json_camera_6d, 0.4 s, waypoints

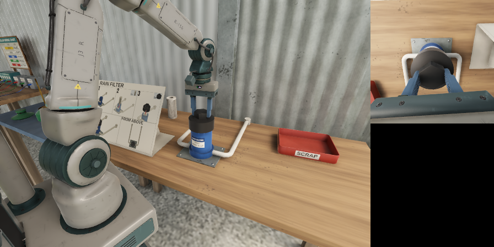R 62 -41 687, 4 89 45, -91 -15 38, 49. Base. Camera 457, -4 -90 -44
{"arm": {"position": [0.062, -0.041, 0.687], "rotation": [-0.406, 0.429, -0.807, -0.913, -0.155, 0.377], "gripper": 0.049}, "base": [0.000, 0.000, 0.000]}

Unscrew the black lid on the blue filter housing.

{"arm": {"position": [0.062, -0.041, 0.686], "rotation": [-0.017, 0.458, -0.889, -0.999, 0.026, 0.033], "gripper": 0.040}, "base": [0.000, 0.000, 0.000]}
